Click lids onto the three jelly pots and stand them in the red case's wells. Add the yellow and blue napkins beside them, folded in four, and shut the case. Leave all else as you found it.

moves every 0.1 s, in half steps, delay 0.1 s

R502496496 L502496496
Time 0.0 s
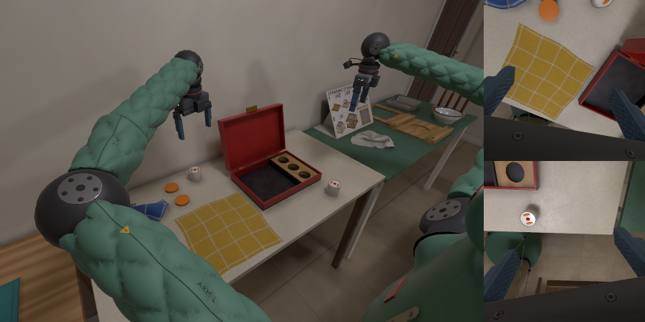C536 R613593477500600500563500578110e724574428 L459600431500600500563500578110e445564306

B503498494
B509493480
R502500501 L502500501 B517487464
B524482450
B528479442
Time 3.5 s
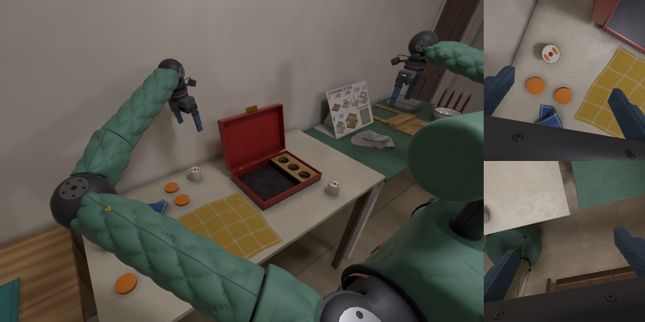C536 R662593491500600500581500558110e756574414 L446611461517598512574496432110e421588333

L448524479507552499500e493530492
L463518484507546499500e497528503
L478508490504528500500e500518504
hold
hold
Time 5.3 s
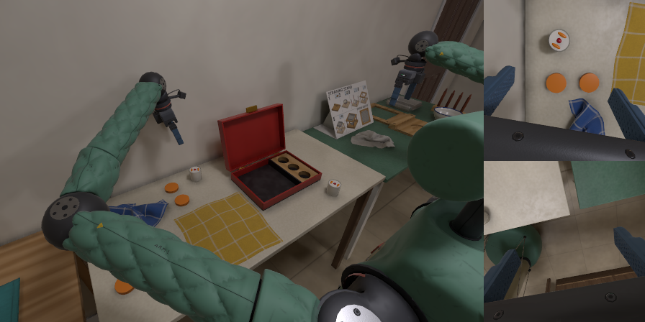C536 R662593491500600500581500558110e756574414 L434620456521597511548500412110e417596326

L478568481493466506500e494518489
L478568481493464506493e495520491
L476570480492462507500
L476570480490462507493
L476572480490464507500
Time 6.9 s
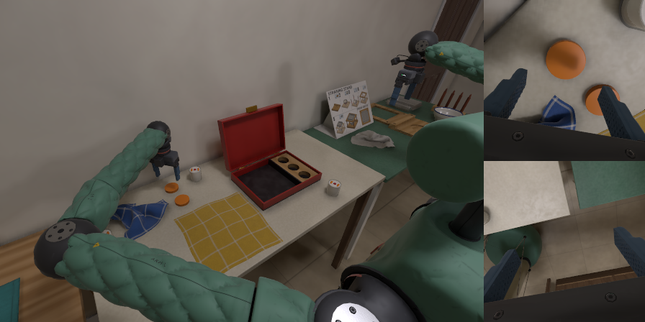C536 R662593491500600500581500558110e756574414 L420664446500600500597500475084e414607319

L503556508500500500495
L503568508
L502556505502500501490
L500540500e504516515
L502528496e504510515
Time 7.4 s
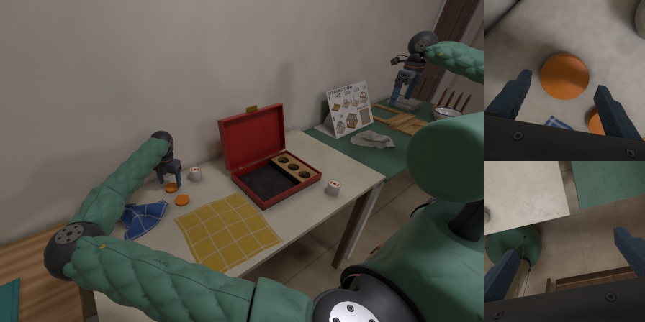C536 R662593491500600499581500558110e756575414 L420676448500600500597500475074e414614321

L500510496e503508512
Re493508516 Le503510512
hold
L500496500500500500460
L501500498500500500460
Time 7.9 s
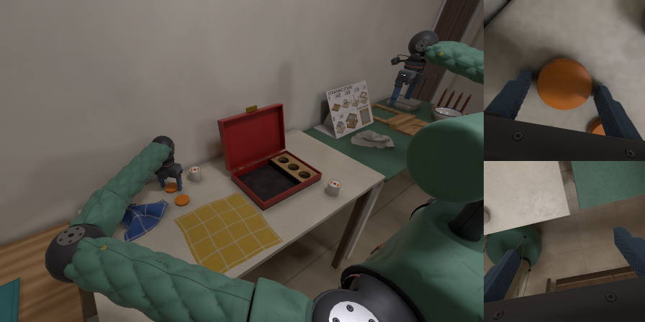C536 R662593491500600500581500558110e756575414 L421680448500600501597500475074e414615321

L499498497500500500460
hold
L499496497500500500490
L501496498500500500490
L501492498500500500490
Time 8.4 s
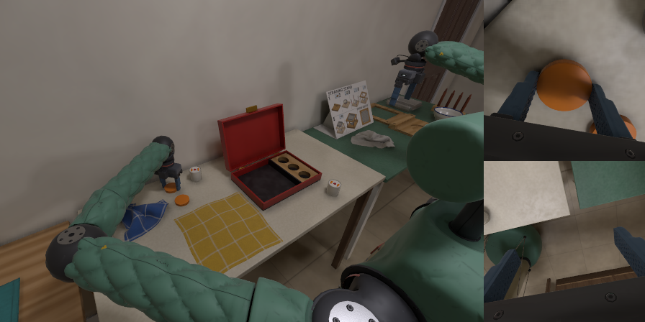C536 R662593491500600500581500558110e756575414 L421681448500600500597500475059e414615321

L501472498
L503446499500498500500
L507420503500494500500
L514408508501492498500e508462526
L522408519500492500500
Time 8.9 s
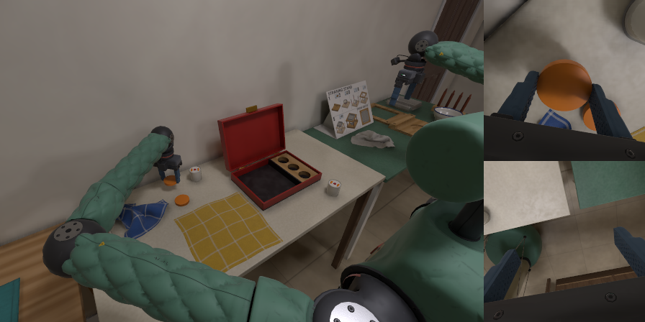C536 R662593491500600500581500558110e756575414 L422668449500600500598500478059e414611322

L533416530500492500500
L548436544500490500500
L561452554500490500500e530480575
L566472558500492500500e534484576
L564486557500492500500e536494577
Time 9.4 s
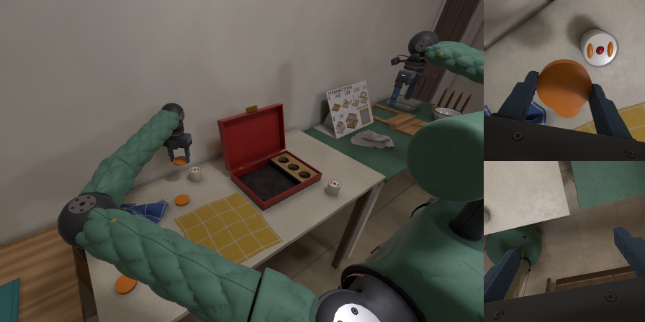C536 R662593491500600499581500558110e756575414 L434650461500600500599500487059e419602333

L554498546500492500500e531502562
L542498534501492498500
L521498516503494499500
hold
L499496497500500500500
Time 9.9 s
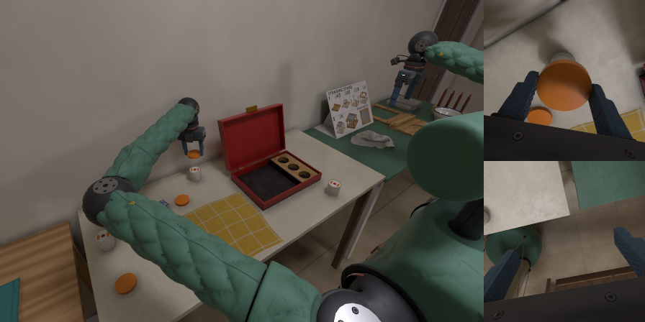C536 R662593491500600500581500558110e756575414 L445650471500600500600500493059e425600345

hold
L501498498
L500504496
L498528484
L499552473
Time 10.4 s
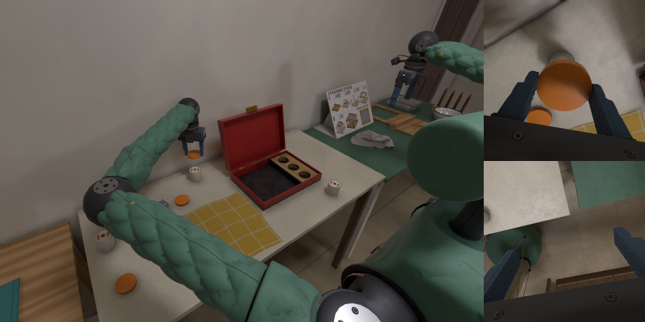C536 R662593491500600500581500558110e756575414 L445651471500600500600500493059e425600345

L498558475
L500550485
L500540491e502518505
L500526496
L501516498
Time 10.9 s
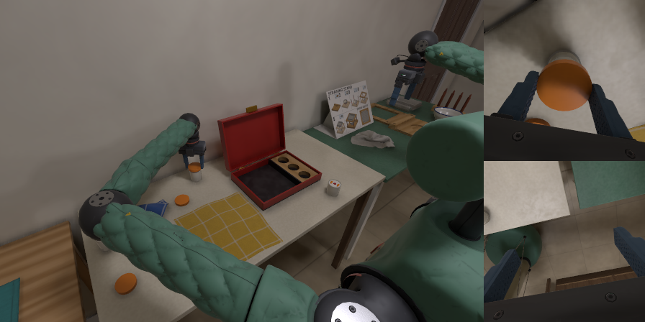C536 R662593491500600500581500558110e756575414 L445665466500600500600500493059e422607341

L501516498
L499516497
L499516497
L499518497
L499518497
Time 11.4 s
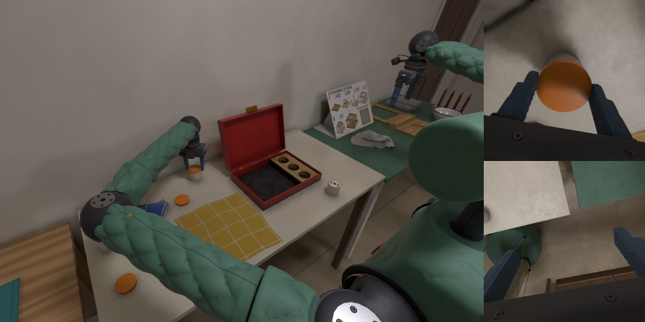C536 R662593491500600500581500558110e756575415 L445668466500600500600500493060e422609342

L501522498
L501524498
hold
hold
L500508500
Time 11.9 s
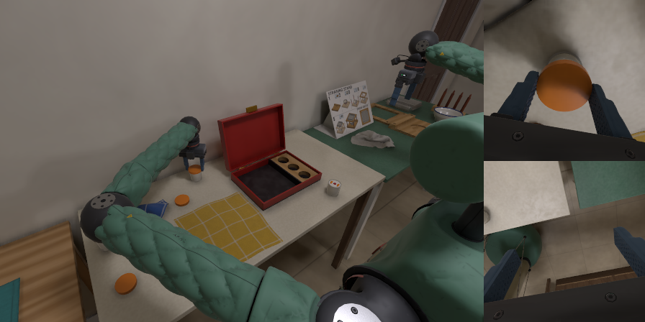C536 R662593490500600500581500558110e756575415 L445668466500600500600500493059e422609342

L501490498
L504464495
L510432487e502470501
L524410471502498501500e499456493
L538404460502496501500
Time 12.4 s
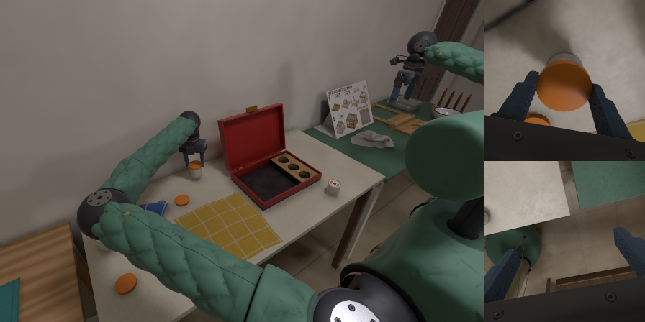C536 R662593491500600499581500558110e756575414 L447659465500600500600500493059e422606341

L553426445500490500500
L566450435498484499500
L577476431498482499500e492490479
L585492437498484499500e495494487
L598496458499482497500e506492511
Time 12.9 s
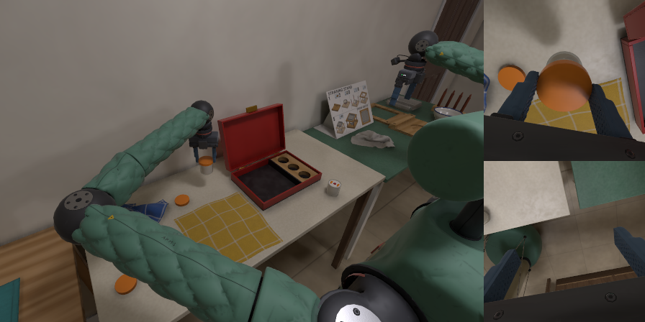C536 R662593491500600499581500558110e756574414 L464645450499600500600501505059e419598332

L606498484499482497500
L605498516498482499500
L598498540500482500500
L594498553500482500500e549494592
L589498560500482500500e553494592
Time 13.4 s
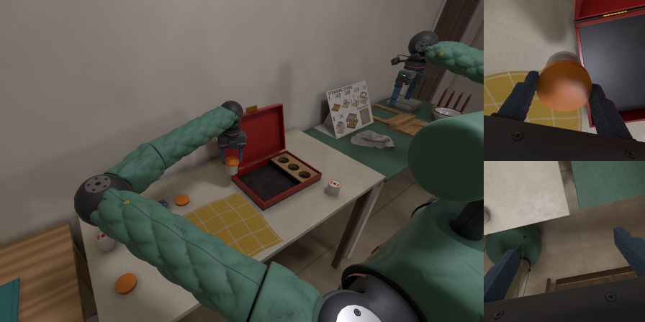C536 R662593491500600499581500558110e756575415 L491645452499600500597501522059e424596342

L588496563501482498500e560494595
L587496565503482499500
L587494565502482501500
L586496563502482501500
L590498564503482499500e577502587
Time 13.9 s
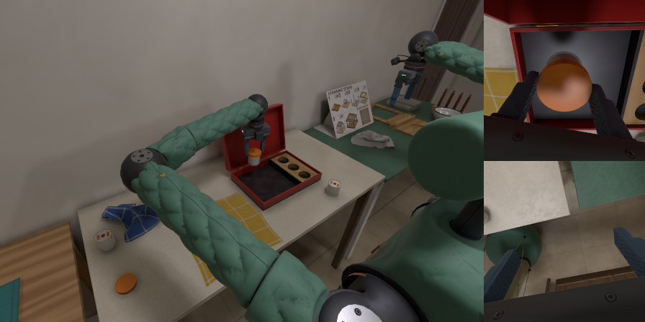C536 R662593491500600500581500558110e756574414 L515645470500600499592501539059e439593365

L585498564503482499500e580500582
L579498559500484500500e580502575
L576500556500484500500e580506571
L561502545502482501500e567510556
L545504531502482501500e555510544
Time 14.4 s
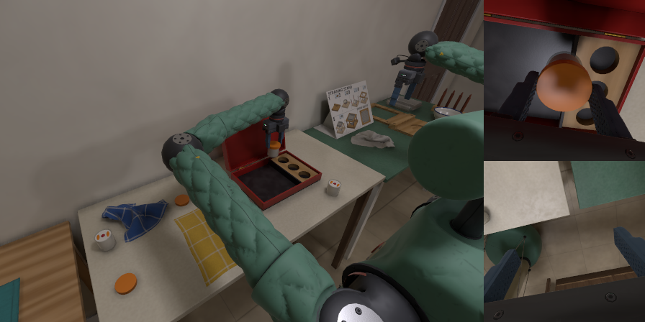C536 R662593491500600500581500558110e756574414 L537646487500600499584501554059e459592385

L522502514e534506526
hold
hold
L499496497
hold
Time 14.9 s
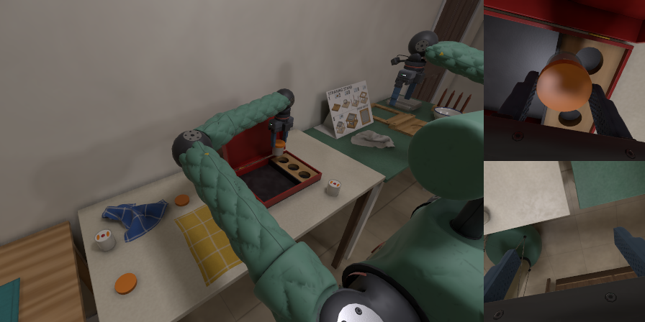C536 R662593491500600500581500558110e756574414 L541647491500600500581501559059e465592390

L504498502
L524502515
L543510530
L545528531
L530542520
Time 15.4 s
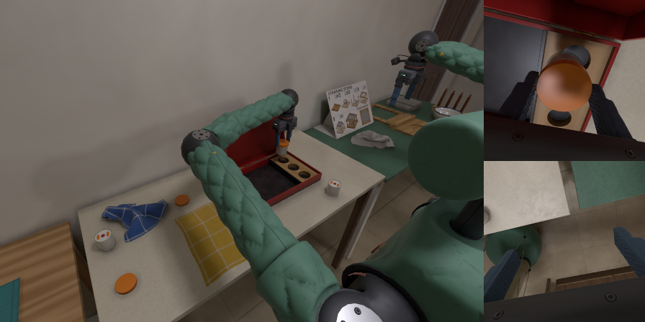C536 R662593491500600500581500558110e756574414 L548649496500600499581501558059e470594394

L512542508
L503534499e513526510
L499526497e510518507
L500522496e513518510
L502522496e513522510
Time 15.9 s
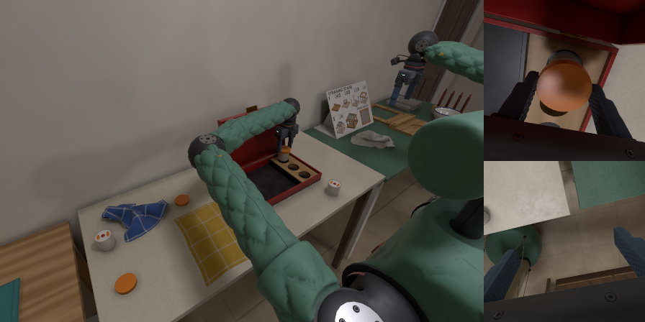C536 R662593491500600500581500558110e756574415 L550660498500600500581500558059e474599397

L501522498e513524510
L499522497e513520510
L499518497
L499508497
L499500497
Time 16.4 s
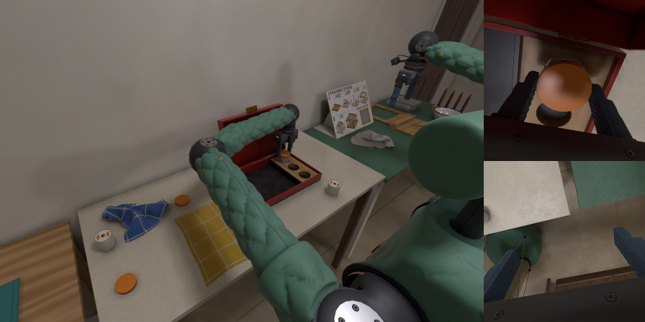C536 R662593491500600500581500558110e756574414 L551666498500600499581501558059e474603397

hold
L499500497500498500500
hold
hold
L499500497500500500519
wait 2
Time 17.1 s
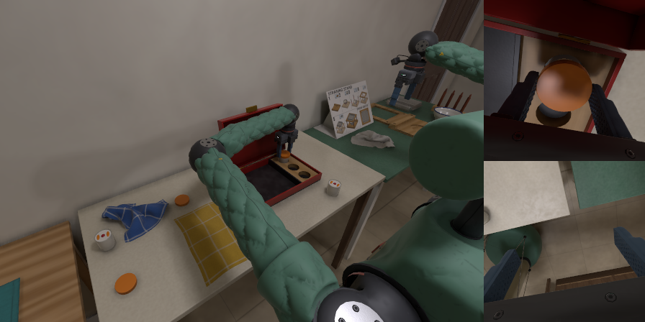C536 R662593491500600500581500558110e756574415 L551666498500600500581500559059e473603397

hold
L500490496
L499460488
L496428480
L488408468e490458489
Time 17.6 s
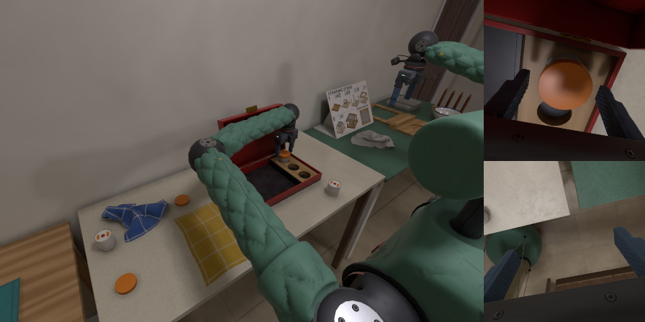C536 R662593491500600500581500558110e756574414 L550664497500600500581500559078e473602397

L480404456e479452479
L468410444e466458469
L460422434500498500500e459464464
L450432430499488502500
L444440424500478504500
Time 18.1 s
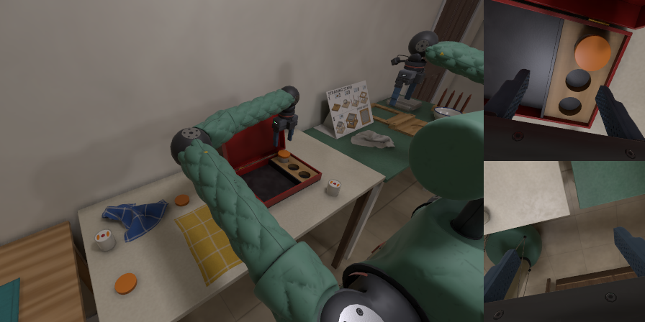C536 R662593491500600500581500558110e756574415 L544640485499600501580500559078e462589387

L440450423500472504500
L437450421502466505503e451466443
L432452421501464507500e452462437
L431454425501464507507e455468438
L424456429501464507500e456474437
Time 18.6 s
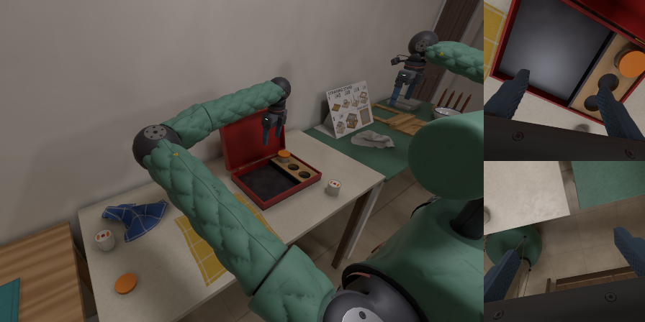C536 R662593491500600500581500558110e756574414 L528627465494600502562502579081e446578369

L421456432501464507505e458474433
L420460434499464506500e461478434
L416460434499464506504e463478431
L417462436501464507500
L417462436501464507504
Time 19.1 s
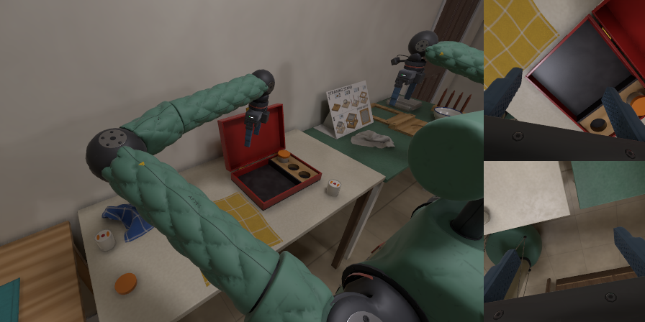C536 R662593491500600500581500558110e756574415 L506616446488599500531504595094e433570348

L417462436501464507500
L417462436501464507500e473484429
L417462436501466507500e483462425
L415460436501464507500e490450419
L419460437503464508500e491466426
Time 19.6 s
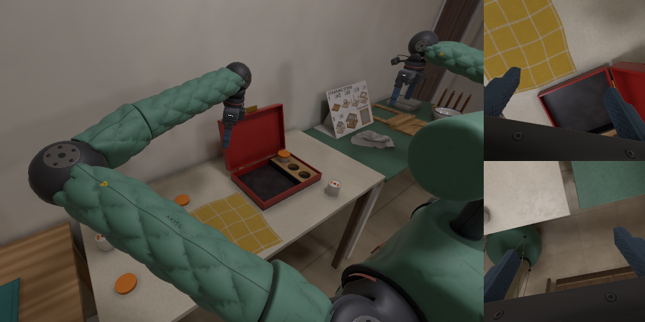C536 R662593491500600500581500558110e756574415 L483606430482598497498503600098e425564325

L425464442503466508503e497468433
L434470451501464507500e506458443
L451476463501468507500e505470465
L473486477500480504500e501490487
L491494491e501500503
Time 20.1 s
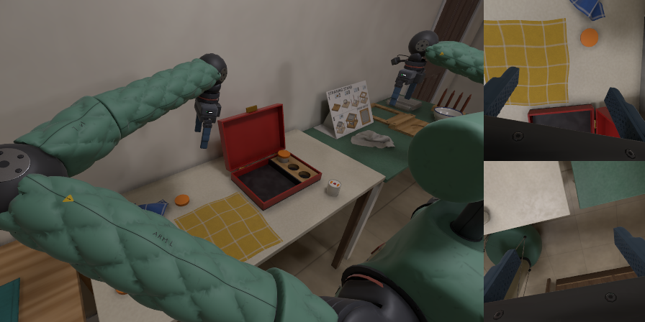C536 R662593491500600500581500558110e756575415 L464598416478597492465500594101e424554306

hold
hold
L500498496
hold
hold
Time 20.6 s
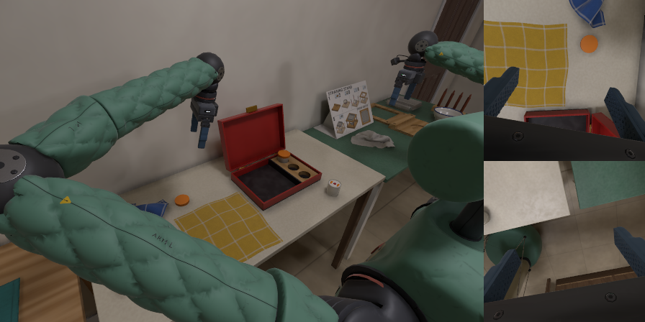C536 R662593491500600500581500558110e756575415 L463597415477597491462500593101e424553305

hold
L483518470
L464538442
L451552423502510496500
L451556419501520494496e468554415
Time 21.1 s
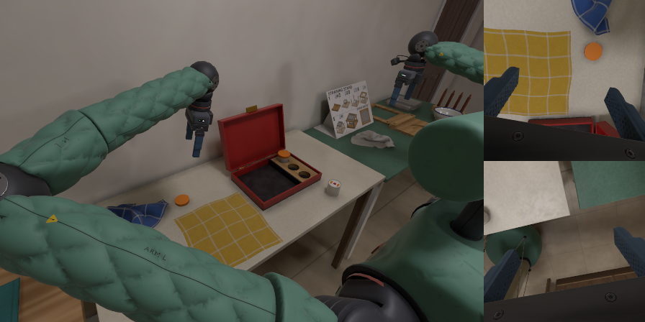C536 R662593491500600500581500558110e756575415 L458603408477597491464500593101e421557298

L451556419500522491500e475554414
L451558419500522491492e477560409
L454558422501522494500
L452556421499524493497
L450556421499524493500
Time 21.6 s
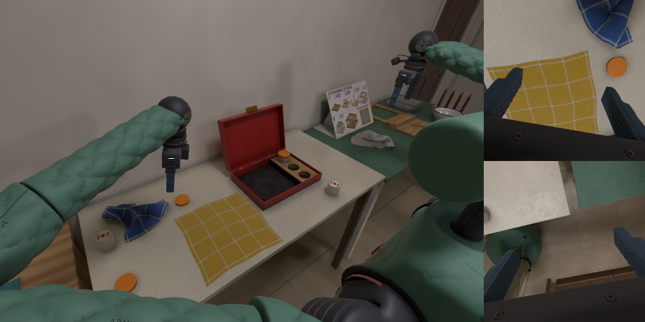C536 R662593491500600500581500558110e756575415 L445620386483598496484501599090e414573271

L449558418499522493497
L451558419499522493500e506558408
L451558419500524491497e513554407
L452556421501522492500
L452558421501522494500
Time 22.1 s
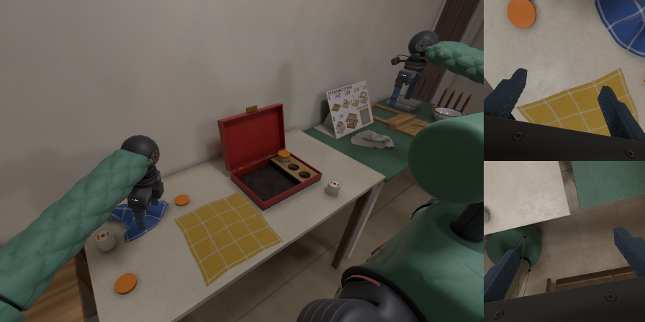C536 R662593491500600500581500558110e756575415 L431636365490599499507502600084e415591244

L454560422499522493500
L455564425499522493500
L457570430499524493500
L465570441501524494500
L473564453501522494500
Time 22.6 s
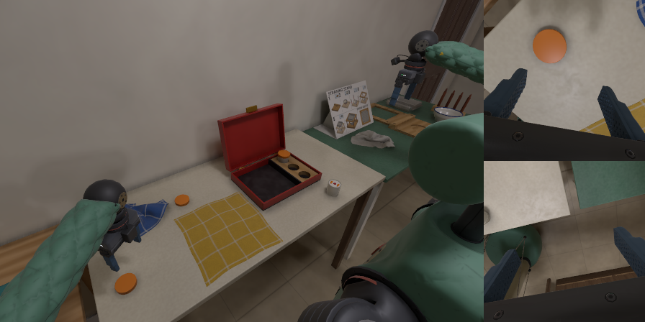C536 R662593490500600500581500558110e756575415 L419654345497600500529501596084e423606221

L482552466499520493500
L492528483500514496500
L498506495
hold
hold
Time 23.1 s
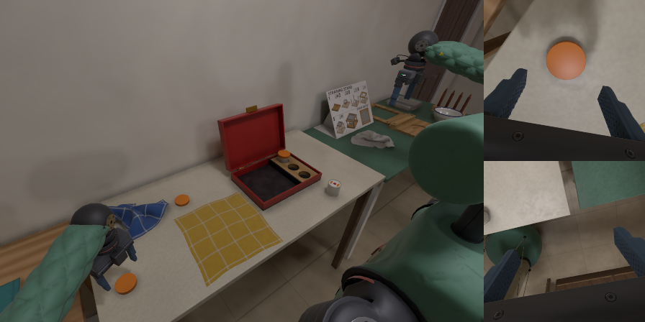C536 R662593491500600500581500558110e756575415 L415664339501600500541499591084e427611213

hold
hold
hold
L502498501
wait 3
L497528501
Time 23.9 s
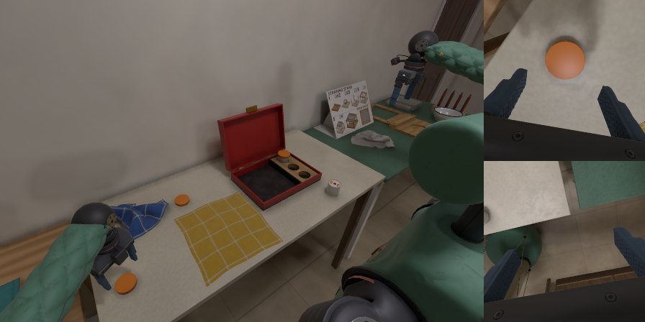C536 R662593491500600500581500558110e756575415 L416664339500600500541499591084e427611213

L493556501500500500495
L493564501
L497556501500500500490
L500542500
L501528498
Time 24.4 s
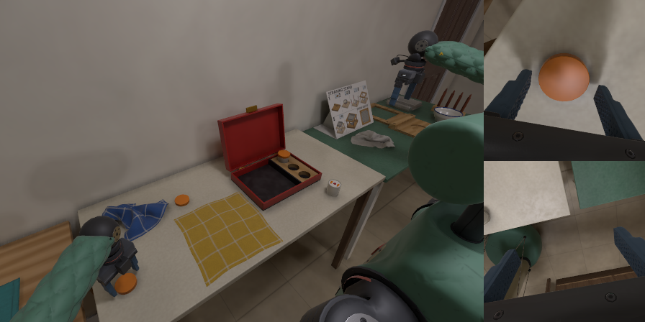C536 R662593491500600500581500558110e756575415 L414678340501600500541500591074e426612215

L501512498
hold
hold
L499498497500500500460
L499498497500500500460
L501498498500500500460
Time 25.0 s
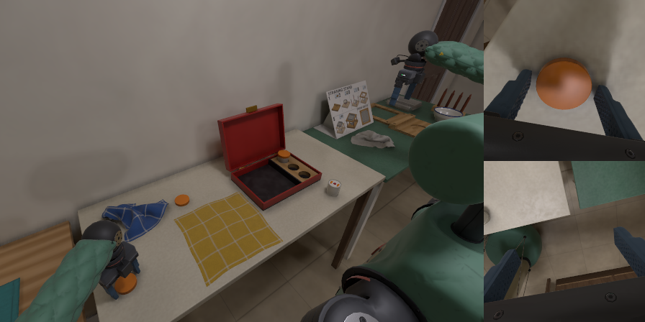C536 R662593491500600500581500558110e756575415 L414681340501600500541500591074e426612215

L501498498500500500460
L501498498500500500490
L501498498502500501490
L500490500502500501490
L500474500500500500500
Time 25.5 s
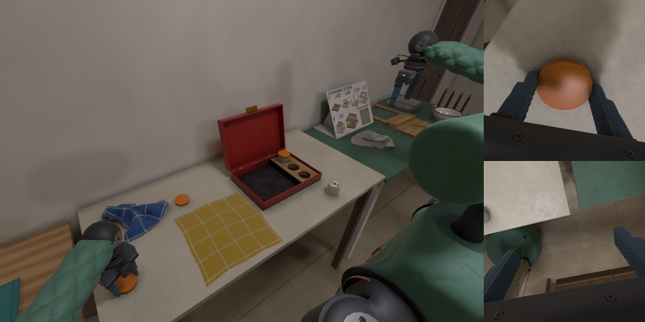C536 R662593491500600500581500558110e756575415 L414681340500600500541499591060e426612215

L499456502500496500500
L497444501500488500500
L495436502500478500500
L492432507500470500500
L488434512498464499500e490478522
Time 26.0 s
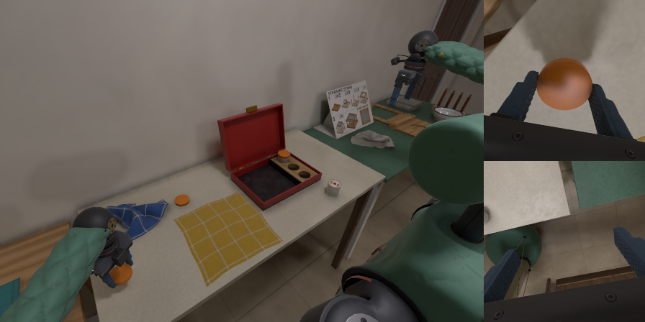C536 R662593491500600500581500558110e756575415 L413667341500600501529499596060e426611215

L479438517498462499500e487474529
L471440524500462500500
L465452530500464500500
L458462536500462500500
L454474539499462502500
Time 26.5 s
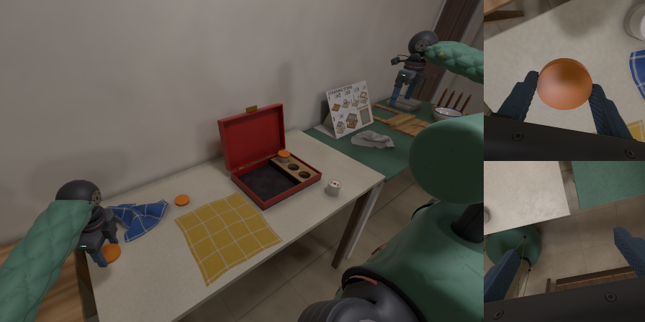C536 R662593491500600500581500558110e756575415 L406652348501600500494500600060e422606222

L451482541499462502500
L450490543502464501500e481474553
L447496544502462501500e481472557
L448498542499462502500
L454500539499464502500
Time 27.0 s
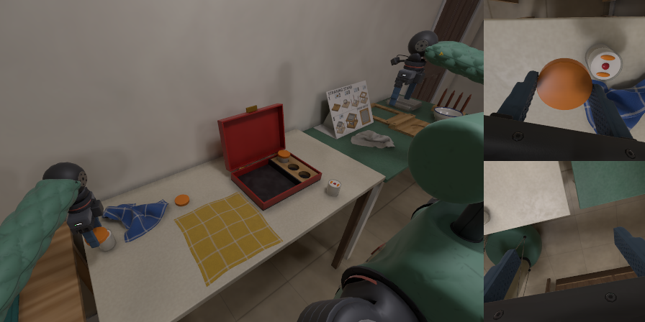C536 R662593491500600500581500558110e756575415 L391649360501600500458501591060e417599235

L458500536501464503500
L465498530502464501500
L471498524502462501500
L480498515499470502500
hold
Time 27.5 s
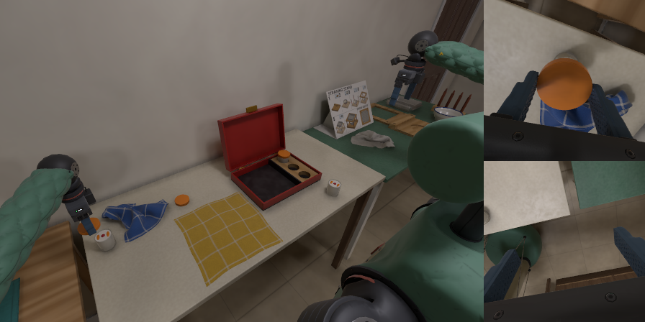C536 R662593491500600500581500558110e756575415 L381650369500600500430500571060e414597246

hold
hold
hold
hold
L509528509
L520556520503500499500e494504524
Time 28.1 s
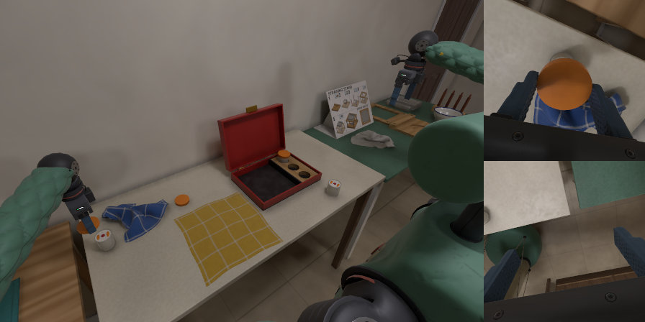C536 R662593491500600500581500558110e756575415 L381650369500600499428500569060e414596247

L518562519
L509550509
L505538502
L503524499
L501518498
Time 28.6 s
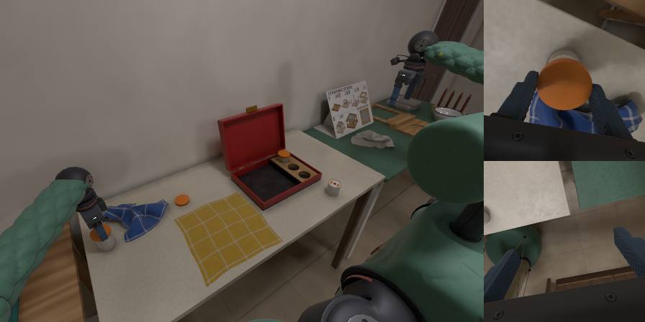C536 R662593491500600500581500558110e756575415 L384664373500600500428500569060e413599250

L501516498
L501514498
L501516498
L499514497
L499520497
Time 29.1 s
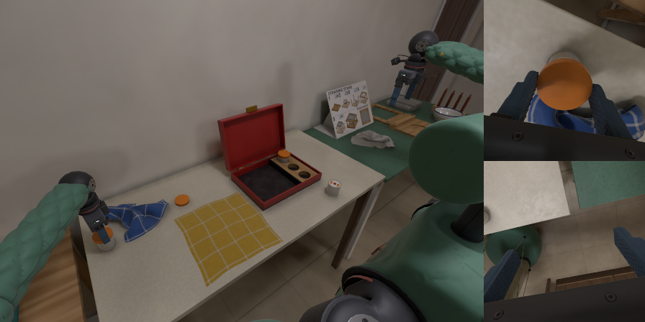C536 R662593491500600500581500558110e756575415 L384667373500600501428500569060e413600250

L499524497
L499526497
hold
hold
hold
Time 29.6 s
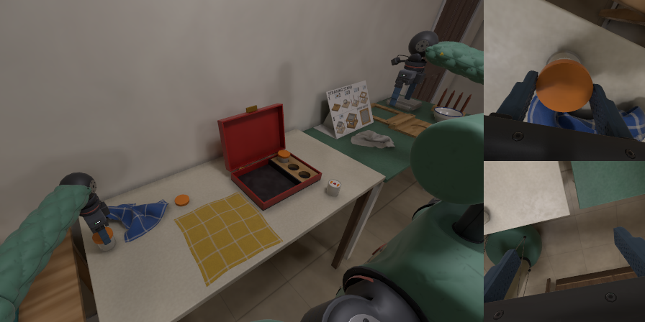C536 R662593491500600500581500558110e756575415 L384669373500600501428500569061e412600251

L499506497
L499490497e499492506
L503464499e500486504
L512436503e500478509
L530414511
L546408525
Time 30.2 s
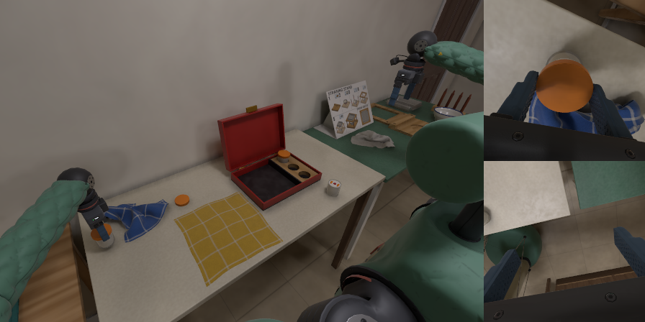C536 R662593491500600499581500558110e756575415 L385663374501600500428500569060e413598250

L561424536500502500500
L574446544500506500500
L585466551500514500500e494472552
L590484553500524500500e494472557
L590494553500528500500e494480563
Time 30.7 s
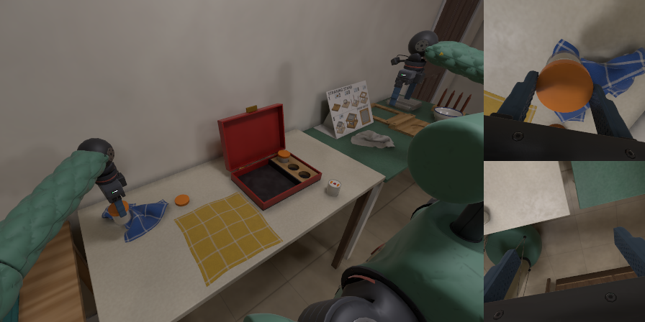C536 R662593491500600500581500558110e756575415 L402646385500600501432500573060e412591258

L591498552501528498500e495486566
L593496552501528498500e497484571
L590496553500528500500e498484574
L592496554500528500500e499484576
L590498553501528498500e502486580
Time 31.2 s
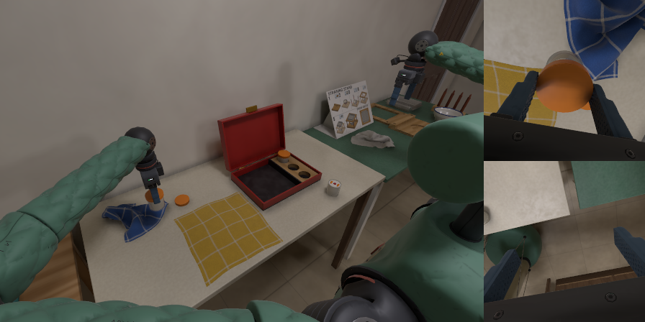C536 R662593491500600500581500558110e756575415 L427645400500600500454500589060e411586274

L591498552501528498500e504486583
L591498552500528500500e507486587
L590496553500528500500e510486590
L592498554501528498500e513490593
L590498553501528498500e516492592
